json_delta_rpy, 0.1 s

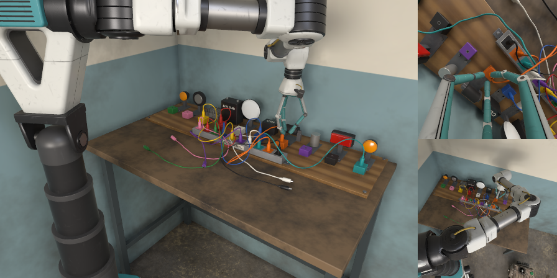R 460 -613 85, 0 1 -100, 23 97 1, 17, tips 0 -15 199, 13 8 200, -13 7 200. Base. Camera -655 -488 608, 88 13 -46, 14 -99 -1

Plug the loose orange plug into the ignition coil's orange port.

{"arm": {"position": {"x": 0.6, "y": 1.6, "z": 0.0}, "grip": 0.10}}
